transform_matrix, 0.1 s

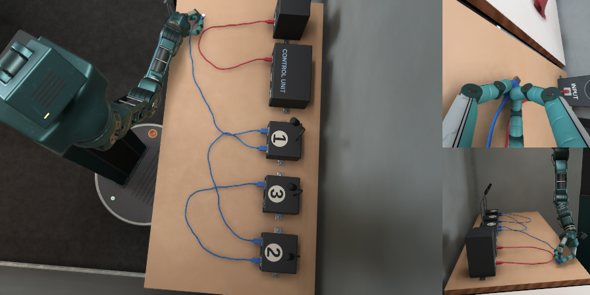R -6 610 33, 27 80 -53, 90 -3 43, 6, tips 0 -16 152, -1 -1 142, -13 8 151. Base. Camera 483 -72 1487, -10 18 -98, 87 49 0
matrix: -0.328 0.904 0.273 -0.006 0.594 -0.028 0.804 0.610 0.735 0.426 -0.528 0.033; gripper: 0.006; thumb: 0.000 -0.016 0.152; index: -0.001 -0.001 0.142; middle: -0.013 0.008 0.151
base: 0.000 0.000 0.000

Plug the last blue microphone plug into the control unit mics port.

matrix: -0.328 0.905 0.273 -0.004 0.594 -0.028 0.804 0.606 0.735 0.426 -0.528 0.034; gripper: 0.004; thumb: 0.000 0.005 0.140; index: -0.010 -0.006 0.136; middle: 0.012 -0.007 0.132
